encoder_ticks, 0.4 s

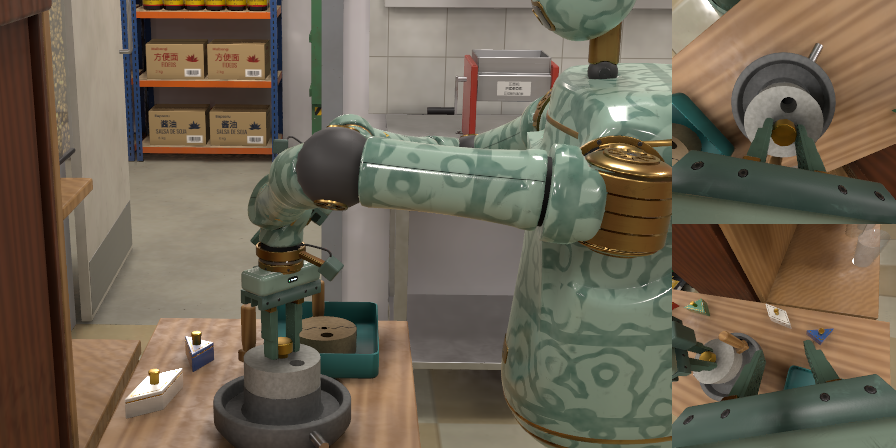R joints 47 56 -43 120 -146 76 0, 515 -216 223, 59 36 -72, 51 -86 0, 54. L joints 101 0 -117 77 -98 78 -168, 462 -29 132, 0 1 -100, 63 77 1, 31. Torso joints 402. Base. Camera 233 1394 740, 10 -95 -28, -99 -11 0
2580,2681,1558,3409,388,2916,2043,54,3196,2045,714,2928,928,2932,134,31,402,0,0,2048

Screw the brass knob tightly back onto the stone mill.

2580,2681,1558,3409,389,2915,2043,54,3196,2042,713,2923,930,2932,108,40,402,0,0,2048
